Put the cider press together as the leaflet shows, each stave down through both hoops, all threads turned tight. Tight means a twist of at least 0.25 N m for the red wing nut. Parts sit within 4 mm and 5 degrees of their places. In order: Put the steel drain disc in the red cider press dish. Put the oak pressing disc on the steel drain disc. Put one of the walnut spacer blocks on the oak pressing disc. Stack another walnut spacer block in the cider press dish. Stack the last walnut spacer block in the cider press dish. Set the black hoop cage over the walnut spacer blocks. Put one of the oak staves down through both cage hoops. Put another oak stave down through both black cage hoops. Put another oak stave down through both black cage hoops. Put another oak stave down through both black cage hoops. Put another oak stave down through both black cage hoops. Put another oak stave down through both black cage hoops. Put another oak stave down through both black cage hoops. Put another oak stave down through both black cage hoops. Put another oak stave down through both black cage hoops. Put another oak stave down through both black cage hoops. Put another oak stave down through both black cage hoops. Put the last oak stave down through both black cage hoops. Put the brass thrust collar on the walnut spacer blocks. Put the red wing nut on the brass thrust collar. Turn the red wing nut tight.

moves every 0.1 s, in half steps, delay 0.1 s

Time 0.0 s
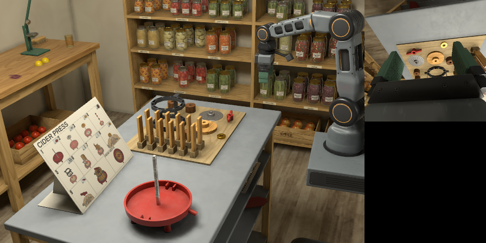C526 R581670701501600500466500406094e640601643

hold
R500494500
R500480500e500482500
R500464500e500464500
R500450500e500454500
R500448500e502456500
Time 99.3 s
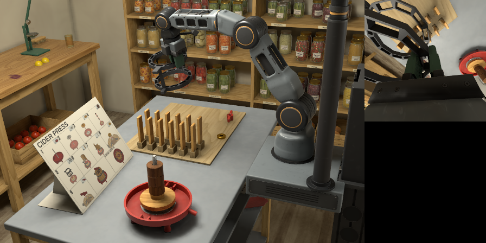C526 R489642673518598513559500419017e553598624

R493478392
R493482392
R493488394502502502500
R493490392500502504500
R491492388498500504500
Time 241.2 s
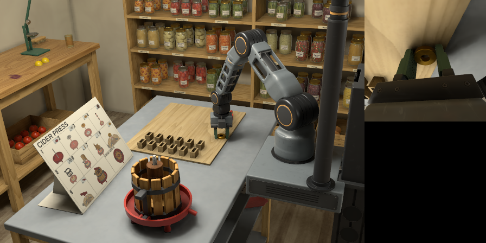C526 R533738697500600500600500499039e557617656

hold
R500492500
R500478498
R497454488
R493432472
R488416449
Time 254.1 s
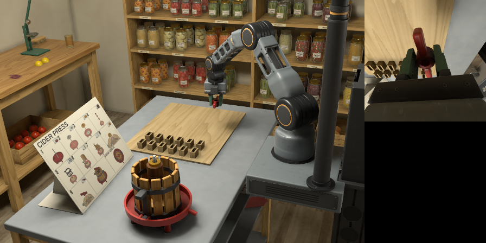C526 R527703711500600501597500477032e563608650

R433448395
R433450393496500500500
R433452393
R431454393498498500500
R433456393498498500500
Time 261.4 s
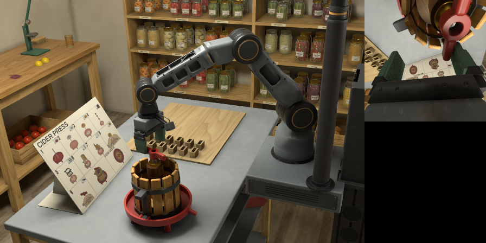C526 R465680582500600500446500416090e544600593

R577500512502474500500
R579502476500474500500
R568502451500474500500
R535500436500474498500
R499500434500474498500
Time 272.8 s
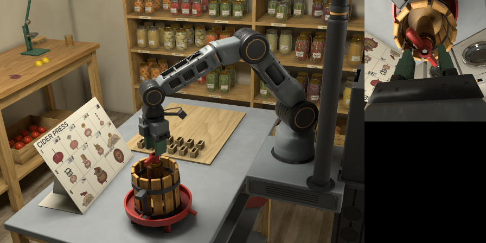C526 R470674566500600500562500421047e547599588

R557432519
R559436519
R547452516
R533468510
R516486505
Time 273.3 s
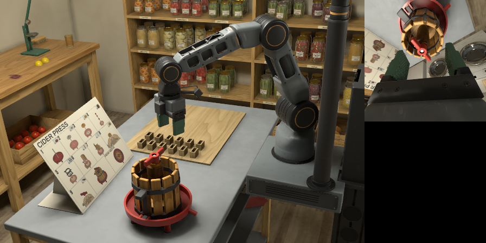C526 R483659570499600500562500421071e562590593

hold
hold
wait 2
R500498500
hold
hold
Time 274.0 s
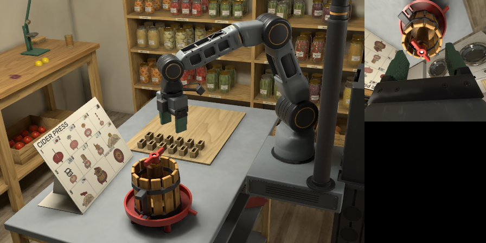C526 R484658570500600500562500421071e564589594

hold
hold
hold
hold
hold
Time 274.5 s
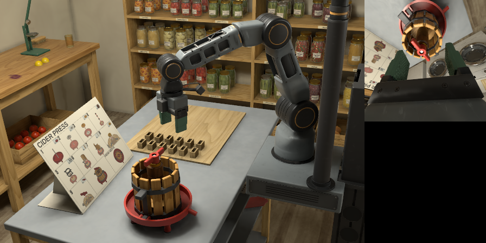C526 R484658570500600500562500421071e564589594

hold
hold
hold
hold
hold
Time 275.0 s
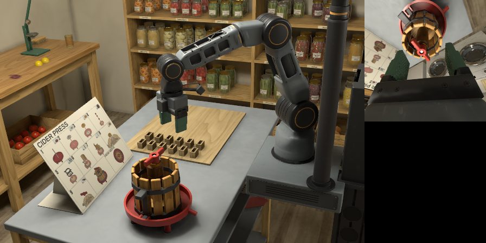C526 R484658570500600500562500421071e564589594

done
